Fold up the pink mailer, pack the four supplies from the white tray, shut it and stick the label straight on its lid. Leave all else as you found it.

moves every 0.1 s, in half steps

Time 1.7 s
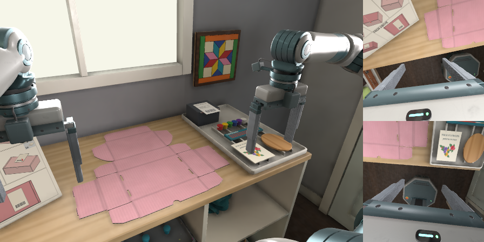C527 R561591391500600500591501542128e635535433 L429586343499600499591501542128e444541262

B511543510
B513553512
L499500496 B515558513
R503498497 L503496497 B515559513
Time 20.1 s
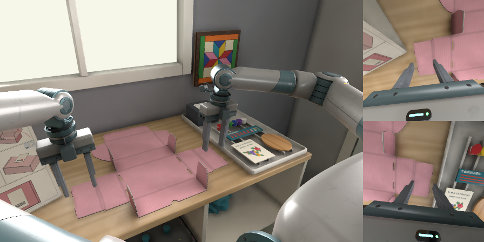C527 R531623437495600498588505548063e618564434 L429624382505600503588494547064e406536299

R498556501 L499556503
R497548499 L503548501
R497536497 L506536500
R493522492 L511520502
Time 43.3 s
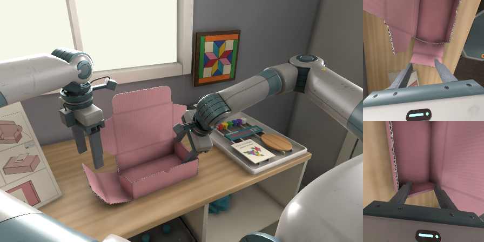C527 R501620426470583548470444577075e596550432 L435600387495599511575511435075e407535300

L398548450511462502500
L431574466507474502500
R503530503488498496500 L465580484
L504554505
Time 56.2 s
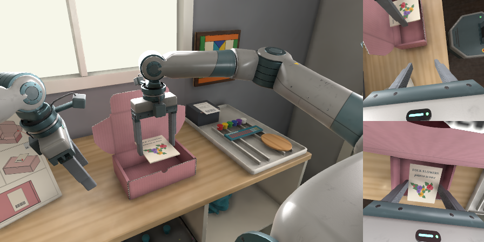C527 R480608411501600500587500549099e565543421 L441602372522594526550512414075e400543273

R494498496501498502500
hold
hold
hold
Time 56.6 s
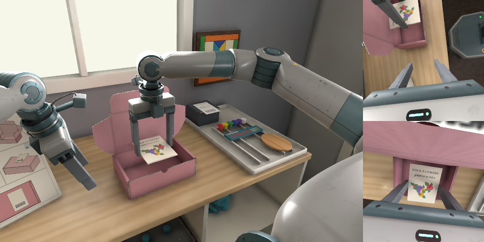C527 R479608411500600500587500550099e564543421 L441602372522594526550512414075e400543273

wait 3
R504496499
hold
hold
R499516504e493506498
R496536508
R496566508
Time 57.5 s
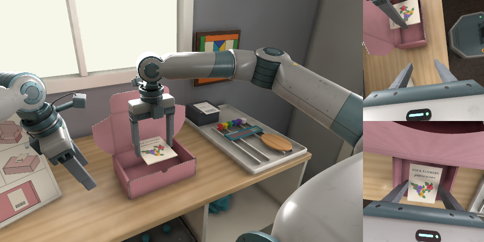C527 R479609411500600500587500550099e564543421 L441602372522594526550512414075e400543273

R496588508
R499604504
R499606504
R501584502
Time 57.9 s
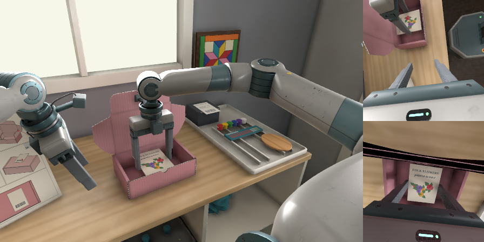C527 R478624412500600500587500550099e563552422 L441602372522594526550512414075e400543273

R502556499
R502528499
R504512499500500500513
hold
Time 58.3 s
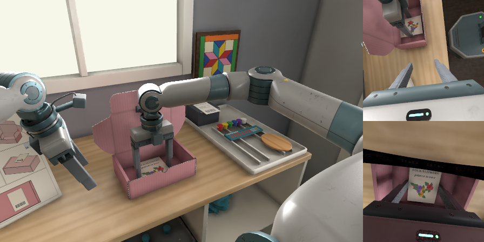C527 R478632412500600500587500550104e563557422 L441602372522594526550512414075e400543273

hold
R502498499
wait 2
R502470499e494478496
R502438499
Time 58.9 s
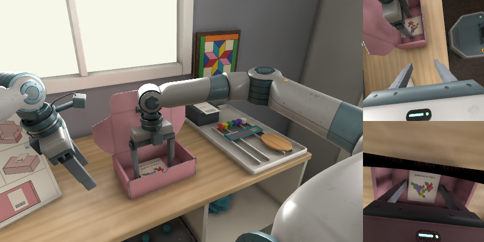C527 R478631412500600500587500550112e563557422 L441602372522594526550512414075e400543273

R502398499
R506374500
R526366508
R550376517e542432507
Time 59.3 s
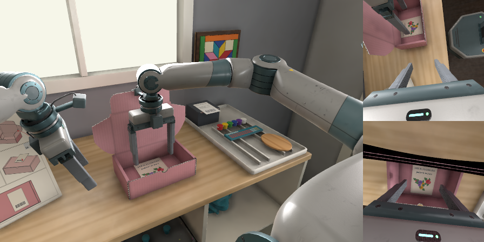C527 R479614413500600500587500550112e564547421 L441602372522594526550512414075e400543273

R587410532e580448524
R613446542
R634476552500502500500
R643490553
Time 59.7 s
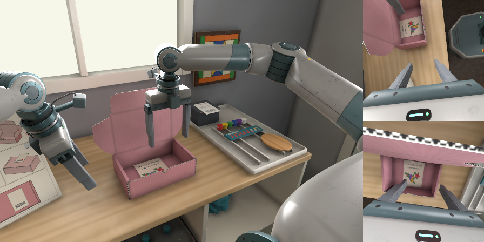C527 R493603419500600500587500550112e579540426 L441602372522594526550512414075e400543273

R645496554
R645498554e637506525
R645498554e637504517
R645498554
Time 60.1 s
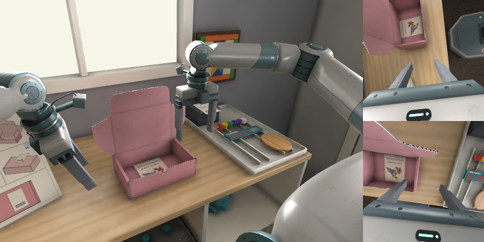C527 R515603427499600501587500549112e601541431 L441602372522594526550512414075e400543273

R646498552
R648500551499502498500
R648500549
R649500547
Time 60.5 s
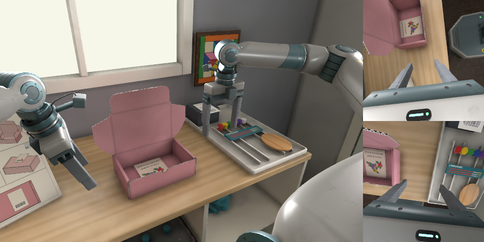C527 R538603436499600500587500549112e623543431 L441602372522594526550512414075e400543273

R648498543e631514476
R650498542e631516470
R651498540e625512464
R651498540499502498500
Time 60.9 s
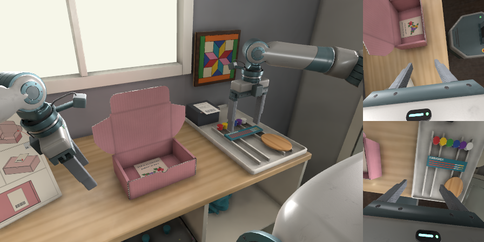C527 R561603443499600500587500549112e644545427 L441601372522594526550512414075e400543273

R649498540
R649500540
R644512540
R635526536
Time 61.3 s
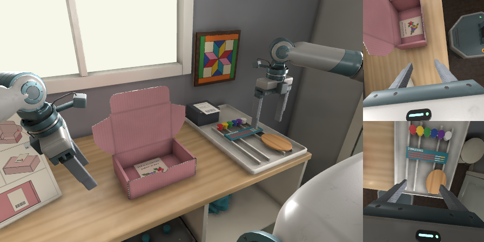C527 R583603449500600500588500548112e663549420 L441602372522594526550512414075e400543273

R599546525
R560556514
R525546504
hold
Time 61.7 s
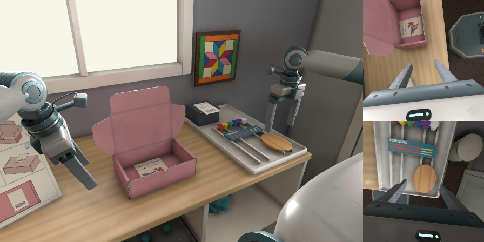C527 R596611453500600500588500548112e671554415 L441601372522594526550512414075e400543273

hold
hold
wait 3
R497498499
hold
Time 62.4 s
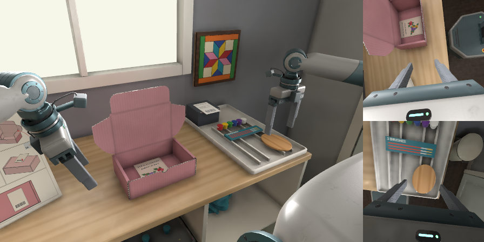C527 R596612453500600500588500548112e672555415 L441602372522594526550512414075e400543273

hold
hold
hold
R500526500e502502499
R501552502
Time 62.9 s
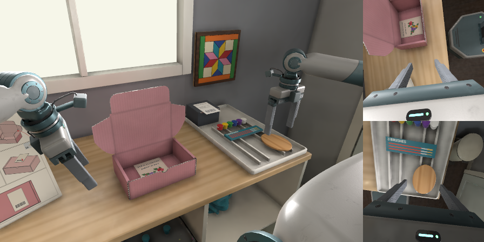C527 R596613453500600500588500548112e671555415 L441601372522594526550512414075e400543273

R501572502
R503574501
R502558499
R501540497
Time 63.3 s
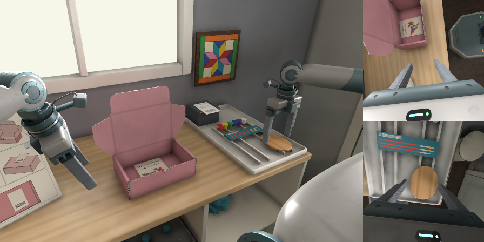C527 R596624454500600500588500548112e672558415 L441602372522594526550512414075e400543273

R501522497
hold
hold
hold
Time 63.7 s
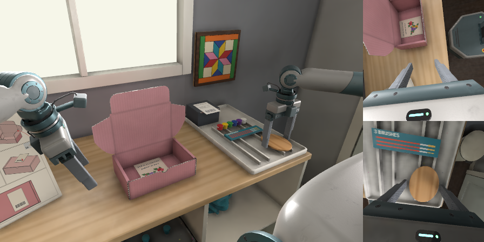C527 R596627454500600500588500548112e672559415 L441601372522594526550512414075e400543273

R499498498500500500481
hold
hold
hold
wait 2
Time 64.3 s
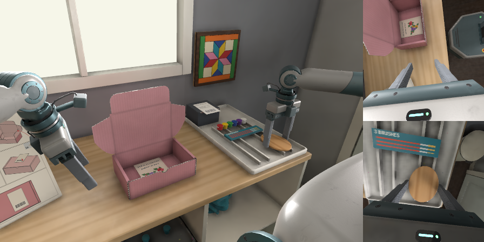C527 R596627454500600500588500548099e672559415 L441602372522594526550512414075e400543273

R501478497
R499452498
R495414498
R483386493
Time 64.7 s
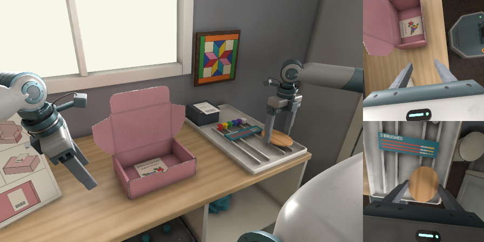C527 R595619453500600500588500548099e672557415 L441602372522594526550512414075e400543273

R450390483e457454523
R414410472e434452535
R384446463500498500500e412456545
R366472459
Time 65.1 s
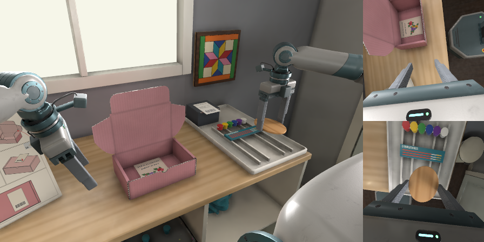C527 R583606450500600500588500548099e664550419 L441602372522594526550512414075e400543273

R356488456
R354494455
R353498453
R353498453
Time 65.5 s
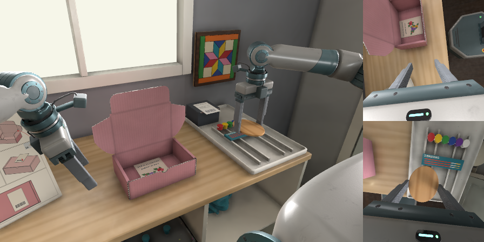C527 R560605443501600500587499548099e645547427 L441602372522594526550512414075e400543273

R353500453e367486532
R354498450e363482526
R355500448e358484519
R357500445501498502500e360488512
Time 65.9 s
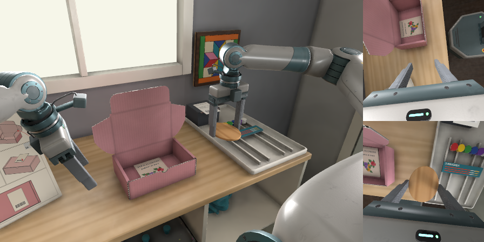C527 R537606436501600500587499549099e624544431 L441602372522594526550512414075e400543273

R358502443e360492505
R361502440e362494498
R360502438e358496491
R362504437e357496483
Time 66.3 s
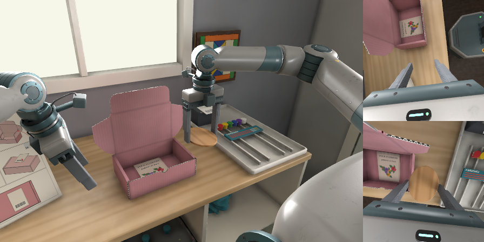C527 R515606427501600500587500549099e603542431 L441602372522594526550512414075e400543273

R360504438
R360504438
R360502438
R367502438501498502500
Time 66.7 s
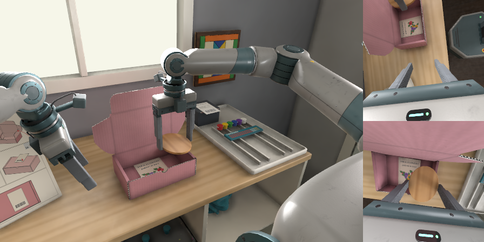C527 R493607417501600500587500549099e580542427 L441602372522594526550512414075e400543273

R387502448
R414502459e414504464
R450500477e447498476
R477498489e475498488
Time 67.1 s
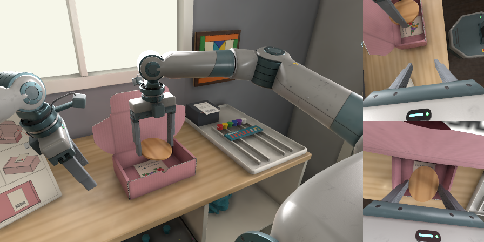C527 R480608411500600500587500550099e565543421 L441602372522594526550512414075e400543273

hold
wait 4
R504498499
hold
hold
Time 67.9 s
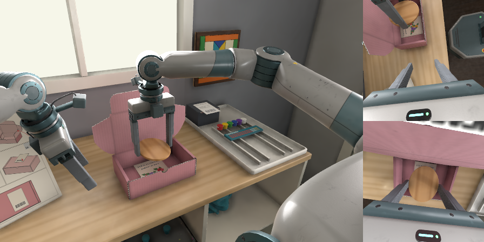C527 R479608410500600500587500550099e564542421 L441602372522594526550512414075e400543273

R503516503
R501536508
R501564510
R499584509
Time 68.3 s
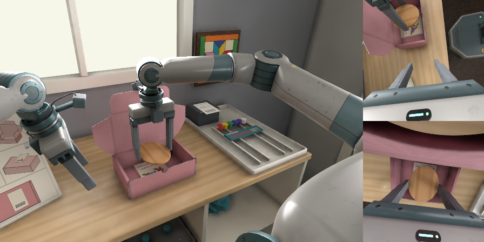C527 R479614412500600500587500550099e564545421 L441602372522594526550512414075e400543273

R500598506
R499600504e493558504
R501580502
R502554499
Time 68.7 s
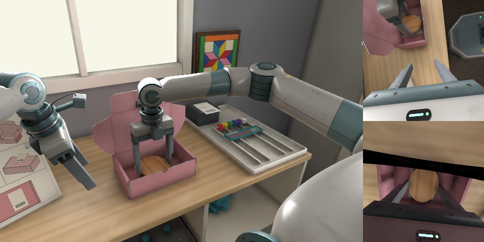C527 R479627412500600500587500550099e563554422 L441602372522594526550512414075e400543273

R502526499
R502512499500500500513
hold
hold
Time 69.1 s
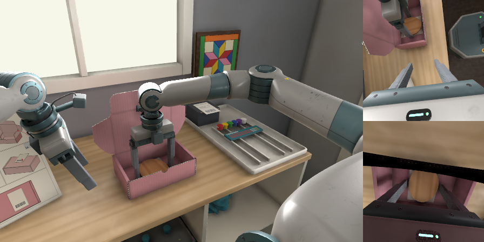C527 R479631413500600500587500550112e563556422 L441602372522594526550512414075e400543273

hold
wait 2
R504470499
R504438499
R502398499
